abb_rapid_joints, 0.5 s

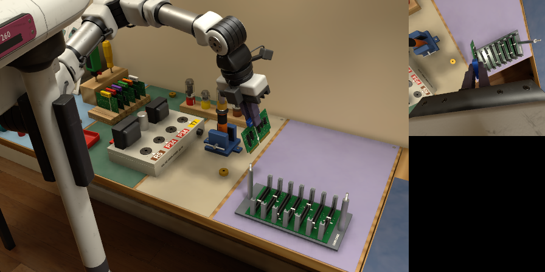R joints 2 107 83 118 86 80 -96, 459 -429 222, 14 -24 -96, -45 -88 16, 9. Torso joints 646. Base. Camera -398 -576 751, 80 25 -55, 27 -96 -4
MoveAbsJ [2.2,107.2,82.9,117.5,85.9,80.3,-95.9], vmax, fine, tool0;
g_MoveTo 8.6;
Set_torso [645.8];
Set_base [0.0,0.0,0.0];

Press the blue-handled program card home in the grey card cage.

MoveAbsJ [30.9,104.6,92.0,85.4,76.4,89.1,-100.8], vmax, fine, tool0;
g_MoveTo 0.3;
